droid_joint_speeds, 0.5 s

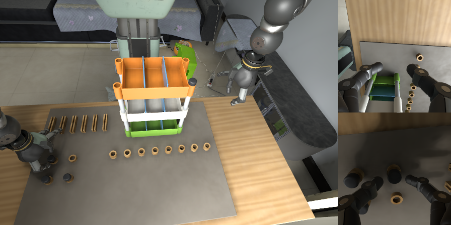R joints 92 46 -126 88 -57 5 -48, 514 -346 815, -6 0 -100, -100 0 6, 35, tips 0 -28 145, 23 103 129, 0 25 146, -23 103 129. L joints 124 66 -131 128 -75 4 -32, 400 337 987, 0 0 -100, 100 -1 0, 38, tips 0 29 145, 23 -103 129, 0 -27 147, -23 -102 129. Torso joints 782. Base. Camera 778 10 1458, -55 14 -82, 12 99 9

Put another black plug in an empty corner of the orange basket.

[-0.06, -0.03, 0.00, -0.05, 0.04, -0.01, -0.01, 0.84, 0.000, 0.013, 0.000, 0.000, 0.000, 0.000, 0.000, -0.011, 0.000, 0.000, 0.000, 0.000, 0.00, 0.00, 0.00, 0.00, 0.00, 0.00, 0.00, 0.70, 0.000, 0.000, 0.000, 0.000, 0.000, 0.000, 0.000, 0.000, 0.000, 0.000, 0.000, 0.000, 0.000, 0.000, 0.000, 0.000]
